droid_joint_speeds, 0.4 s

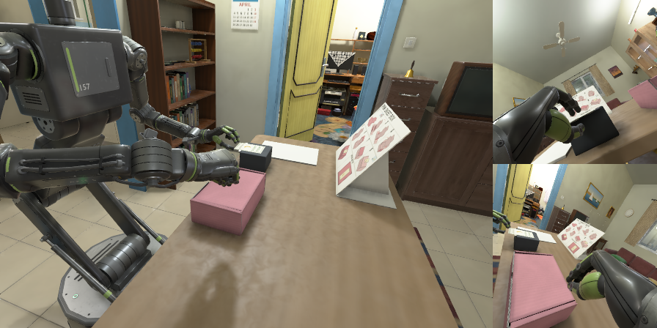R joints 55 42 -59 81 110 -41 -37, 563 -111 927, 8 49 -87, 60 68 43, 0, tips 15 42 124, 24 51 126, 6 50 125, -10 41 61, -21 40 55. L joints -25 25 5 102 8 26 22, 425 306 847, 89 -18 -41, -42 -1 -91, 23, tips 15 -28 125, 24 -65 126, 6 -66 126, -10 -40 66, -21 -39 59. Torso joints 418. Base. Camera 762 -591 1240, -26 85 -45, 95 32 5

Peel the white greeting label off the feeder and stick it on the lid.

[0.00, 0.01, 0.00, 0.01, 0.00, 0.00, 0.00, 1.00, 0.000, 0.000, 0.000, 0.000, 0.000, 0.000, 0.000, 0.000, 0.000, 0.000, 0.000, 0.000, 0.000, 0.000, 0.000, 0.15, 0.02, -0.05, -0.09, 0.00, -0.04, 0.01, 0.93, 0.000, -0.015, 0.000, 0.000, 0.019, 0.000, 0.000, 0.019, 0.000, 0.000, 0.000, 0.000, 0.000, 0.000, 0.000, 0.000, 0.000, 0.000, 0.000]
